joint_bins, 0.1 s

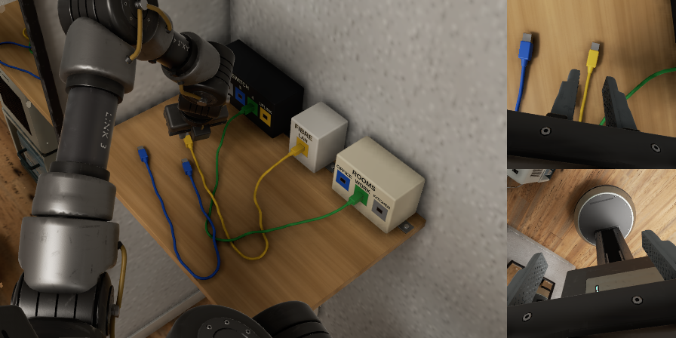R joints 154 -3 -98 101 -57 60 -151, 313 50 364, 0 0 -100, 0 -100 0, 110. L joints -6 125 -54 103 -39 -3 27, 183 806 77, -16 47 -87, 95 32 0, 28. Torso joints 725. Camera 275 -159 1002, 2 68 -73, 100 -2 2

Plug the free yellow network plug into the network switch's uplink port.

128 128 128 128 128 128 128 255 127 122 127 122 131 126 124 65 128
